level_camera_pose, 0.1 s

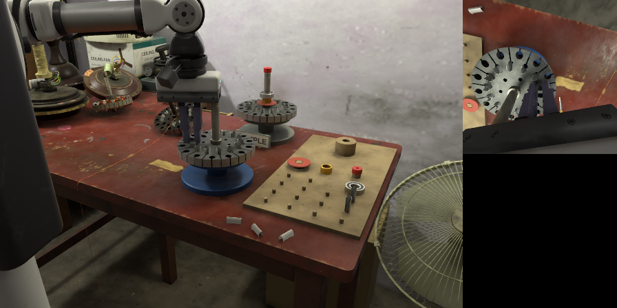R -79 262 676, 0 100 1, -100 0 7, 10. Base. Camera 354, 0 41 91, 100 1 0
R480566419500600501400500507010 B500500500

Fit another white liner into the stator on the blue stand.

R480566419500600502400500507022
